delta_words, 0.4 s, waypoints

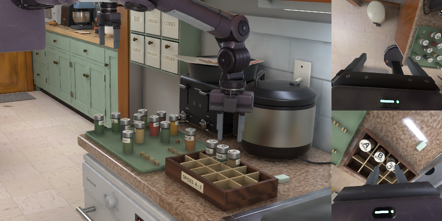R 178 398 1261, 0 100 0, 97 0 -24, 42. L -216 235 1909, 0 100 0, 55 0 -83, 110. Base. Camera 527, 0 25 97, 100 -1 0

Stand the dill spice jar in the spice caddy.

R left 90 up 10 away 109 tipaway 0 open 6 L away 1 tipaway 0 B500500500
